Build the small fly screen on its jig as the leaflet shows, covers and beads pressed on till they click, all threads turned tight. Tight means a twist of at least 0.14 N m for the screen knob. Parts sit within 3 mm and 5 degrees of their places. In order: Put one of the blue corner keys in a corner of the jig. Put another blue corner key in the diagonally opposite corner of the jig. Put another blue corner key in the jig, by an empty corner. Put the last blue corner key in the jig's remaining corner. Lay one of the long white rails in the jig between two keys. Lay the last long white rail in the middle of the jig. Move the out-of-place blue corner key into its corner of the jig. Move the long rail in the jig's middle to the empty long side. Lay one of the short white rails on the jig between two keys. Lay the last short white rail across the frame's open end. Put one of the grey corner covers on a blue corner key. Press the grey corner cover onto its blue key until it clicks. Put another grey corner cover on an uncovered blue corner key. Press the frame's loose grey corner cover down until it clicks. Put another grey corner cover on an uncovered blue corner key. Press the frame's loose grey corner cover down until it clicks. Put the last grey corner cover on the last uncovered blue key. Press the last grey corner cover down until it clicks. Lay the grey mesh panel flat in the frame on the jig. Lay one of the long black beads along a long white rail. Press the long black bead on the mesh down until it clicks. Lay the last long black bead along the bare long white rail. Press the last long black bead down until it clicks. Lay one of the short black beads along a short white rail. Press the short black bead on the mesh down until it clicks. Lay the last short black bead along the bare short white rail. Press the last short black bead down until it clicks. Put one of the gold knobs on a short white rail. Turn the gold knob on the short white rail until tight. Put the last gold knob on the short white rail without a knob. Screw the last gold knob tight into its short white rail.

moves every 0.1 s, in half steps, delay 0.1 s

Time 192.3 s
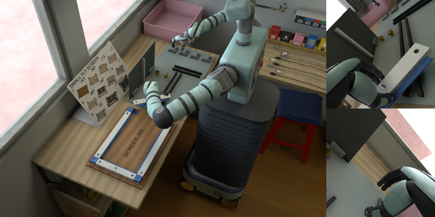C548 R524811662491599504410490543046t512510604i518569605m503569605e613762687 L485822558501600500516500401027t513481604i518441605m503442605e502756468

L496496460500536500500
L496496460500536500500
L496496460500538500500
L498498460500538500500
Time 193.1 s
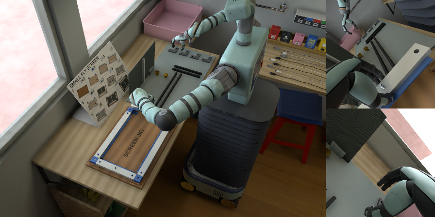C548 R524811662491599504410490543046t512510604i518569605m503569605e613762687 L482822541501600500462500407027t513481604i518441605m503442605e505752462

L498522476500520500500t500485496
L500528488
L502518494498500500500
hold
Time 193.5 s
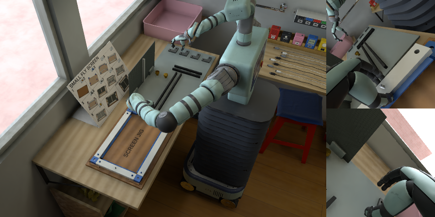C548 R524811662491599505410490543046t512510604i518569605m503569605e613762687 L482827536501600500451501413027t512481604i518441605m503442605e505755462

hold
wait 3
L502496502
hold
hold
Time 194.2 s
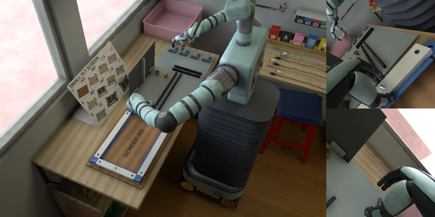C548 R524811662491599505410490543046t512510604i518569605m503569605e613762687 L482828536500600500451500413027t512481604i518441605m503442605e505756462

hold
L500498500
L498502500498498500500
L498504500496498500500
L500504500
